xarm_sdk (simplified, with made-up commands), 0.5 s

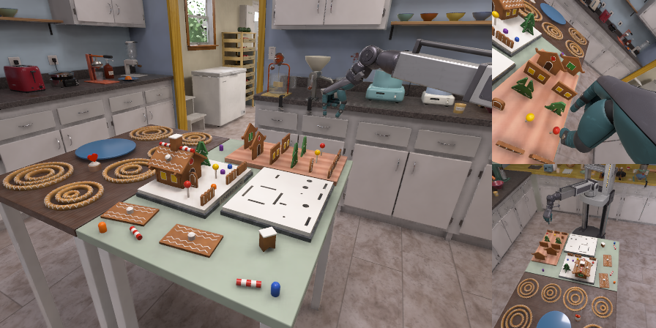R 810 -49 196, 0 -1 -100, 97 23 -1, 16, tips 15 21 122, 15 69 123, 6 36 87, -9 31 79, -18 32 71. Base. Camera 272 908 452, 66 -63 -41, -69 -73 1
arm.set_servo_cartesian([810.4, -49.1, 195.7, -179.7, 0.3, 103.6])
arm.set_gripper_position(150)
arm.move_thumb(15.2, 21.4, 122.3)
arm.move_index(15.3, 69.5, 123.0)
arm.move_middle(5.9, 36.1, 86.8)
arm.move_ring(-8.9, 31.4, 78.9)
arm.move_little(-18.2, 31.8, 70.8)
base.move(0.0, 0.0, 0.0)

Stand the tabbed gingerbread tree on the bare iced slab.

arm.set_servo_cartesian([852.3, 49.7, 145.0, -179.9, 0.0, 108.7])
arm.set_gripper_position(0)
arm.move_thumb(15.3, 35.7, 119.4)
arm.move_index(16.4, 56.5, 120.8)
arm.move_middle(5.9, 35.1, 83.8)
arm.move_ring(-8.9, 30.4, 75.9)
arm.move_little(-17.2, 31.8, 68.8)
